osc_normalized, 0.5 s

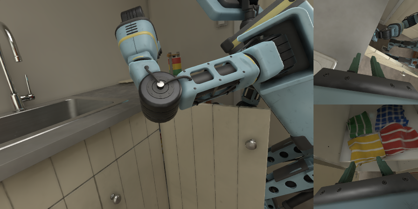R 501 26 611, 71 9 -70, 13 -99 0, 62. L 474 253 1011, 8 -46 -88, -98 -17 0, 30. Base. Camera 99 819 1064, 53 -80 -26, -85 -52 -12

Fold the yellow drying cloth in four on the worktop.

[0.314, -0.030, -0.108, 0.000, -0.036, -0.002, -0.13, 0.000, 0.000, 0.000, 0.000, 0.000, 0.000, 0.45, 0.000, 0.000, 0.000]
